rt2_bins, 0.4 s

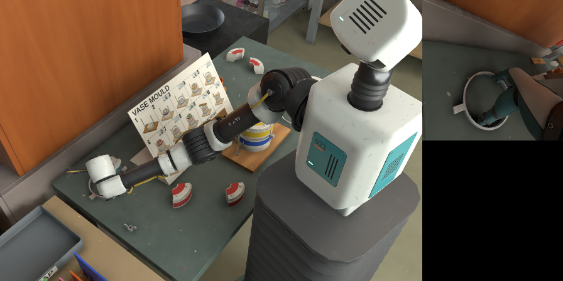R 347 -620 14, 0 -1 -100, -50 -87 1, 96, tips 16 -9 124, 24 105 125, 6 104 126, -10 40 66, -22 39 60. Base. Camera 615 297 1148, -43 -54 -72, -79 62 0

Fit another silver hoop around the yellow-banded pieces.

0 129 128 136 128 128 128 0 127 126 127 128 129 127 128 130 127 128 128 128 128 128 128 128 128 128
